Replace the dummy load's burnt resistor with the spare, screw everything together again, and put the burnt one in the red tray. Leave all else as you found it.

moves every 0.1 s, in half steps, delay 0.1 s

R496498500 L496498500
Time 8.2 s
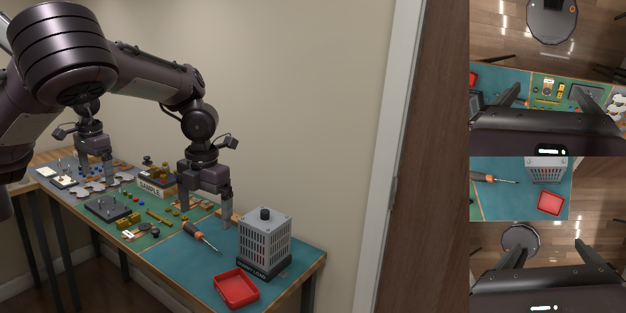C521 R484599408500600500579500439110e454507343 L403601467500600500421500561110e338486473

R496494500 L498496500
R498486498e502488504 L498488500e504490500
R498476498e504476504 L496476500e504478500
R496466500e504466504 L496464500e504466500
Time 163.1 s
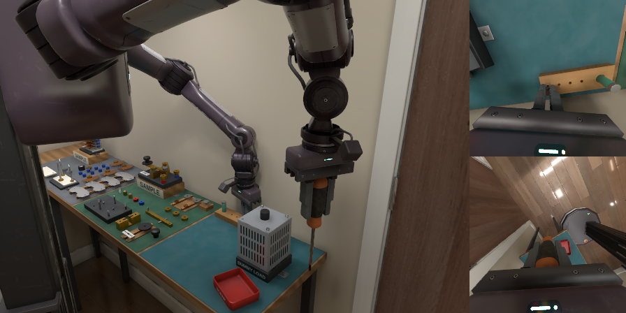C521 R538582382500600500406500466029e512483319 L511655499505600504446500584008e454537517

L497500498
hold
hold
L498502499
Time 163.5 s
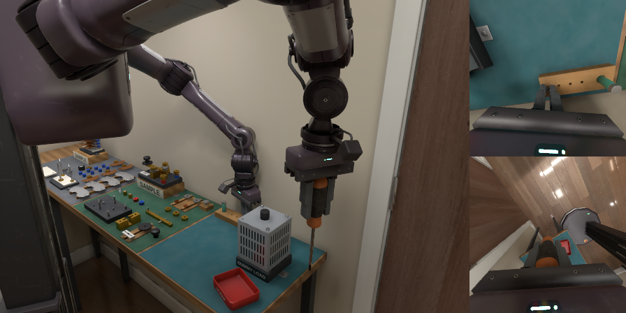C521 R538582382500600500406500466029e512483319 L511656499505600504446500584008e454537517

L498506499501500498510
L497504501501500498506
L497500501500500500500
hold
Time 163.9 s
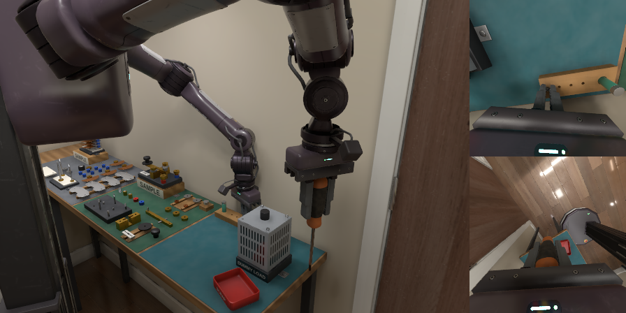C521 R538582382500600500406500466029e512483319 L511657499506600504446500584008e454537517

hold
hold
L498494499500500500504
L500472496
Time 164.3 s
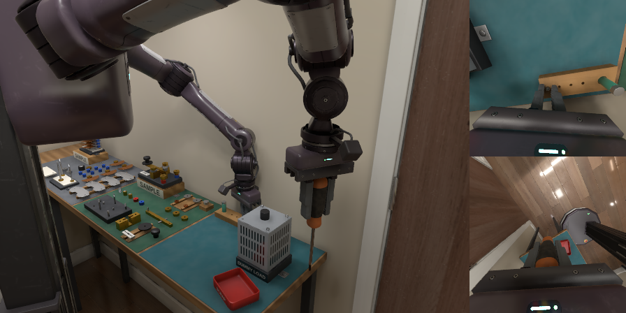C521 R538582382500600500406500466029e512483319 L511657499506600504446500584014e454537517

L501450489500502500500
L504438477499510502500
L505436466501524503500
L506450469503554504500e525466500
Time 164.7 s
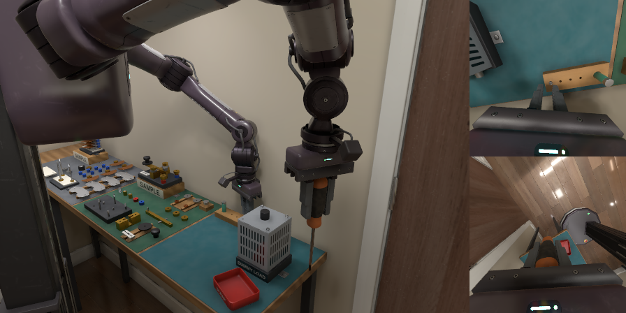C521 R538582382500600500406500466029e512483319 L512646495505600503451500587018e454532520

L504468477503582504500e532464495
L504474480503596504500
L504472480504600505500
L503472479504600505500
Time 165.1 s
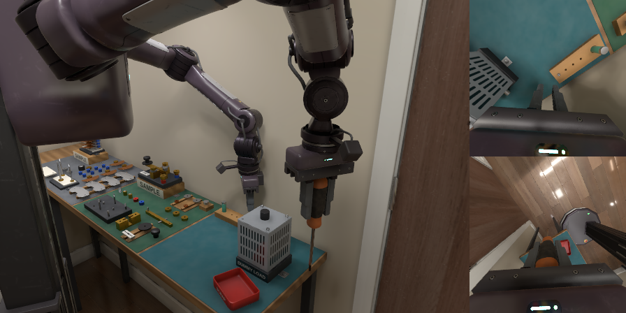C521 R538582382500600500406500466029e512483319 L513638490504600503512497599018e459524520

L503472479503602504500e530466487
L503472479503602504500e531460485
L503472479503600502500e529462484
L504474477503600502500e529464482
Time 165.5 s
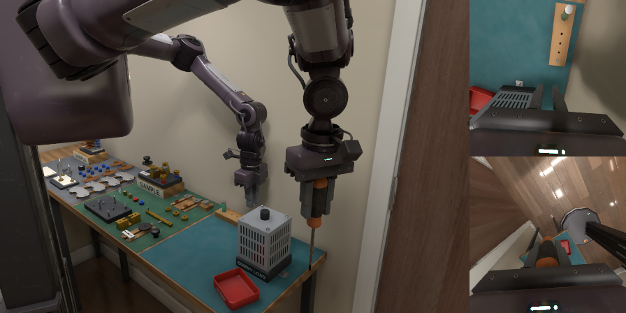C521 R538581382500600500406500466029e512483319 L515632485503600502579496561018e465515518

L504474477503602504500e527466481
L504474477503602504500e517480486
L504474477503600504500e514486487
L504474480501600503500e514486487
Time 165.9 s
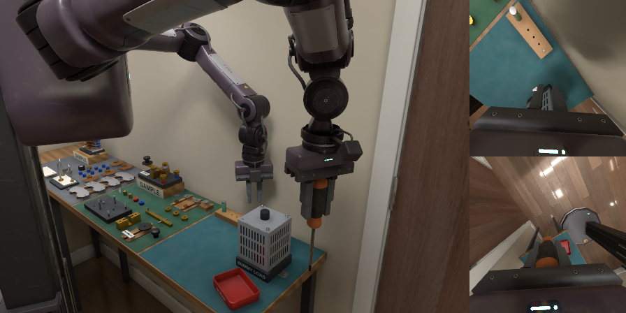C521 R538582382500600500406500466029e512483319 L516627480503600502599498488018e469509515

L504476480501602503500e515486485
L504478477502602501500e511490488
L503480479502602501500e512486486
L503480481501600503500e513486484
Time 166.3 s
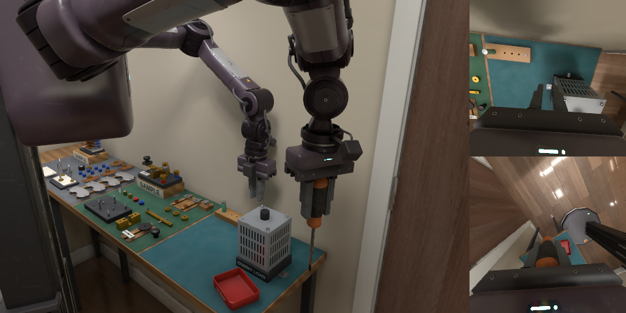C521 R538582382500600500406500466029e512483319 L517622475502600501561500421018e471506513

L503482481501602503500e514486483
L502486480501602503500e521478475
L503486483502602501500e521474475
L503486483500602500500e513484484
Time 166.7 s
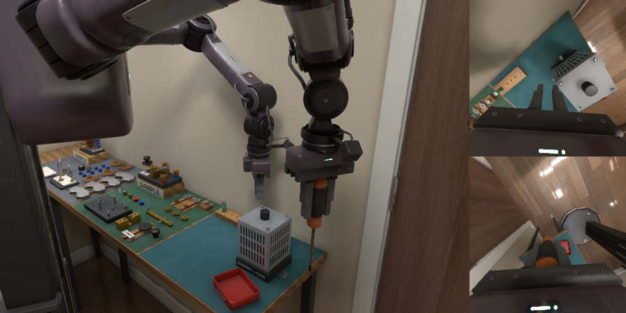C521 R538582382500600500406500466029e512483319 L519618470501600501488501401018e475501508

L500490484499602502500e510494487
L500494488499600502500e510496487
L501496489500600500500e509498489
L501498489500602500500e510498487
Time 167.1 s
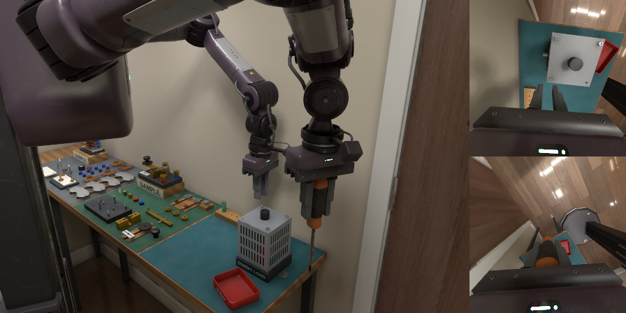C521 R538581382500600500406500466029e512483319 L520616467501600500421501438018e476499506

L499500490500602500500e508504486
L500502491500600500500e507508492
L498506495500598500500e507508488
L499508497500588500500
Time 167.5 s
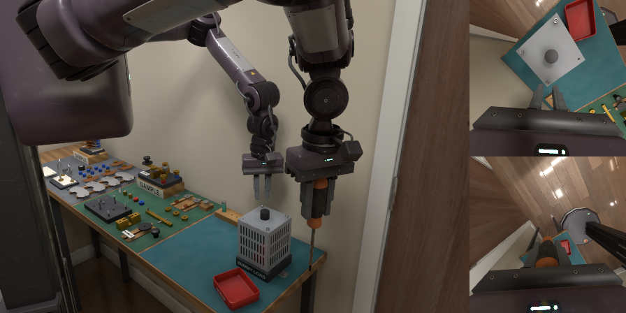C521 R538582382500600500406500466029e512482319 L520617465500600500401500511018e478500504

L498508499500572500500
L497506501500552500500
L496504503500534500500
L497500501500518500500
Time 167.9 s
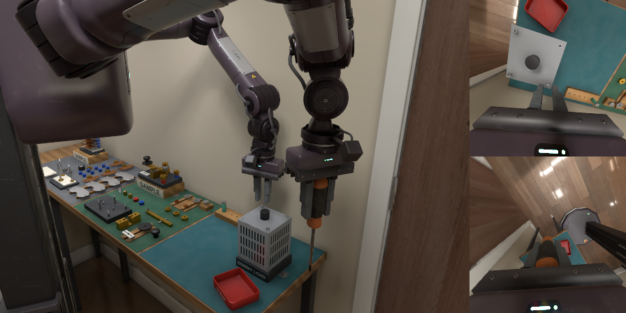C521 R538582382500600500406500466029e512482319 L520619464500600500418500557018e479497501

hold
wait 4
L496500503
hold
hold
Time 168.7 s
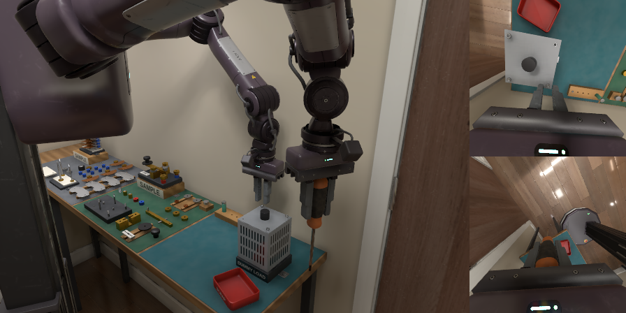C521 R538582382500600500406500466029e512482319 L520619464500600500421500561018e479497501

hold
L497506501
L497514501
L497518501
L497516501
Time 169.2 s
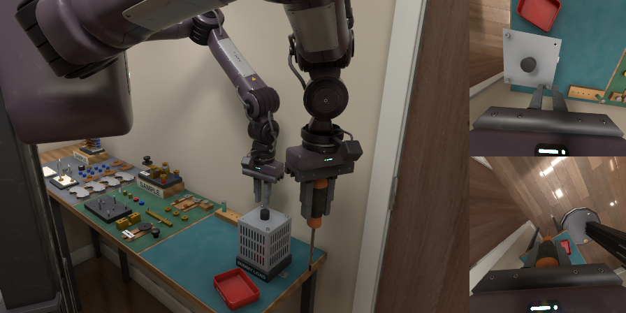C521 R538582382500600500406500466029e512482319 L520621464500600500421500561018e480499500

hold
L496500503
L496498503500500500482
hold
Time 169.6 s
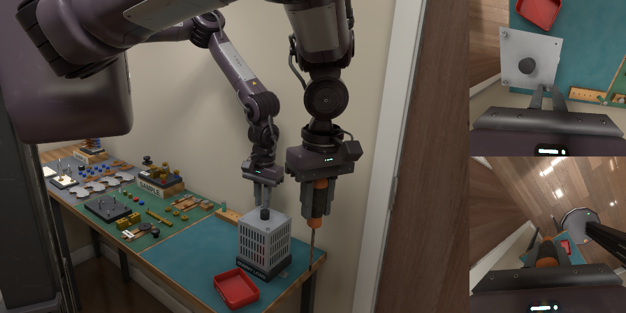C521 R538582382500600500406500466029e512482319 L520623465500600500421500561018e480500500

hold
hold
hold
hold
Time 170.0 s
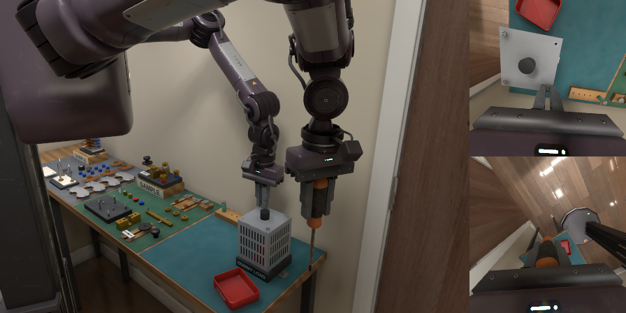C521 R538582382500600500406500466029e512482319 L520623465500600500421500561008e480500500

L497500501500494500500
L497500501500456500500
L497500501500418500500
L497500501498402499500
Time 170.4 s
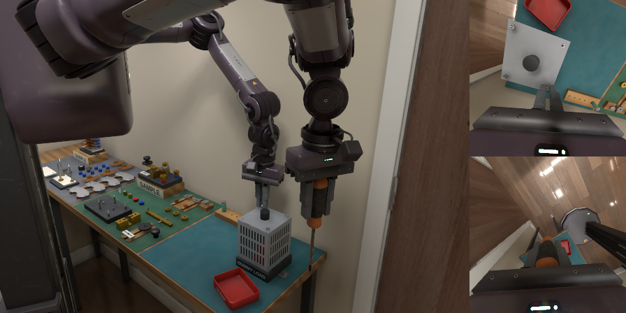C521 R538582382500600500406500466029e512482319 L520623465500600500405499532008e479503502

L497500501499398497500
L497500501501398498500
L497500501500400500500
L497500501500400500500
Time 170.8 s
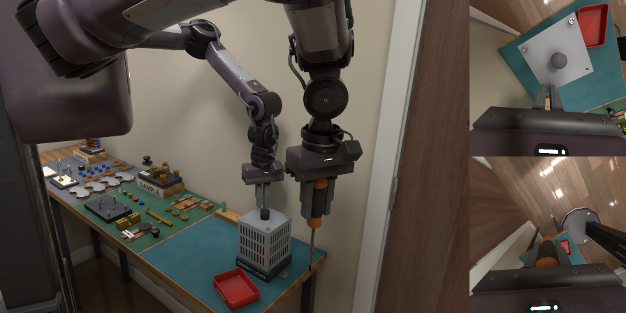C521 R538582382500600500406500466029e512482319 L520623465500600500410500456008e476510506

L497500501498398499500
L497500501498398499500
L497500501500398500500
L499500502500398500500
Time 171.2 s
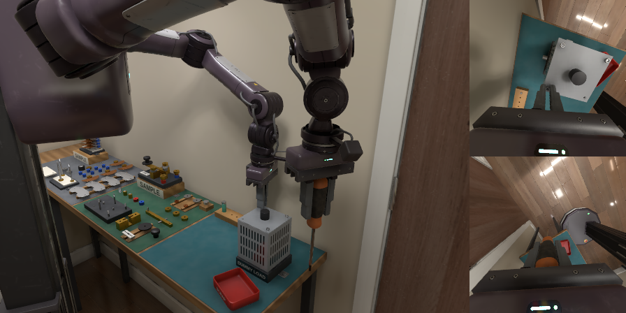C521 R538582382500600500406500466029e512482319 L520623464500600500468500405008e472517508

L499500502500400500500
L499500502501400498500
L499500502501398498500
L499500502500398500500e497518498
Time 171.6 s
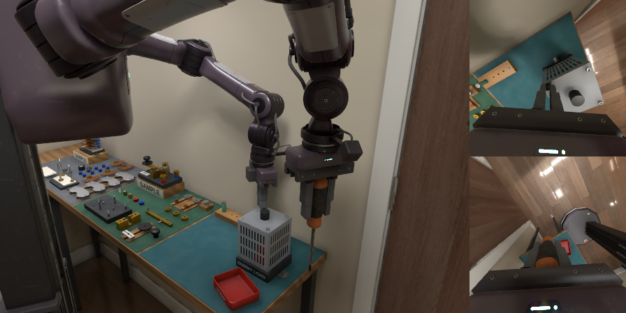C521 R538582382500600500406500466029e512482319 L520623464500600500544500410008e470523509

L499500502500398500500
L499500502500400500500
L498500503500400500500
L498500503501398498500
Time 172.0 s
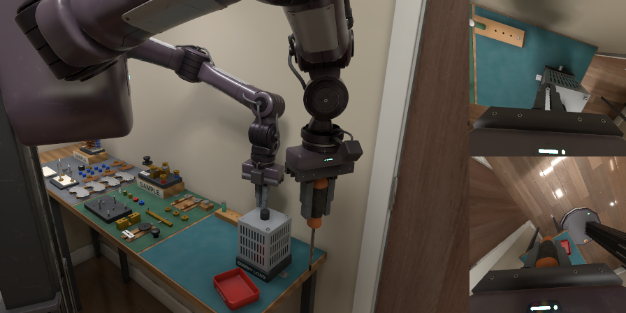C521 R538582382500600500406500466029e512483319 L520623464500600500594500467008e468528509

L498500503501398498500
L498500503500398500500e502504497
L498500503500398500500e506494497
L496500503500400500500e505496496
